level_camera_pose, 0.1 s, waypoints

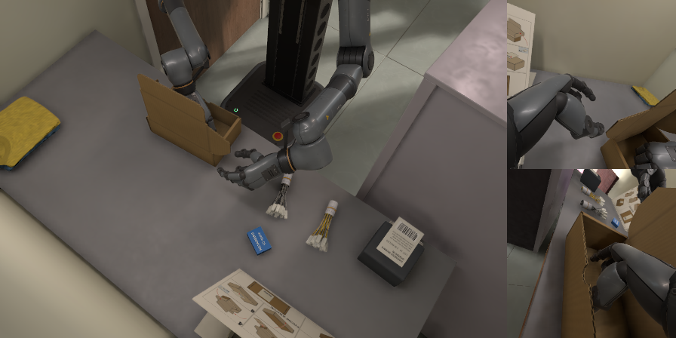R -139 1132 710, 0 100 -2, 49 -1 -87, 72, tips 17 -15 121, 29 105 124, 6 44 75, -13 41 67. L -43 979 503, -69 54 48, 57 0 82, 32, tips 17 -13 124, 26 -79 125, 6 -44 75, -13 -40 67. Base. Camera 1146, 1 89 45, 100 -1 0
R465783428500600498549499413072t500500500i500500500m500500500r500500500 L489745376431554548557500582032t500500500i500500500m500500500r500500500 B500500500

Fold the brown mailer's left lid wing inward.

R465786428499600500549500413057t501504502i500502500r500500499 L489745375431554548558500581032m500501500
